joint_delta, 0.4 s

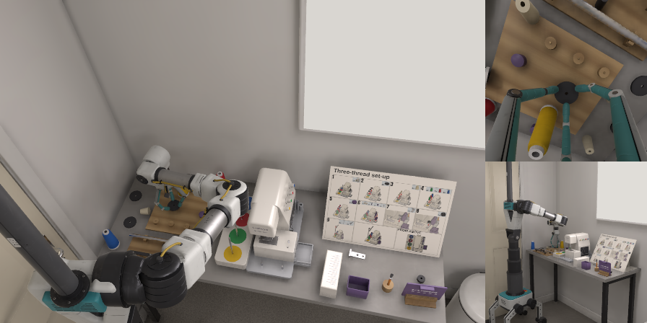R joints 68 24 -89 93 68 -83 -8, 578 -37 802, 0 0 -100, 22 98 0, 39, tips 0 -25 199, 24 14 199, -22 13 199. Torso joints 402. Base. Camera -417 -512 2281, 63 11 -77, 6 -99 -9

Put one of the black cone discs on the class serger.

R522649540690538439680485t500512497i484491495m515491495 B500500500
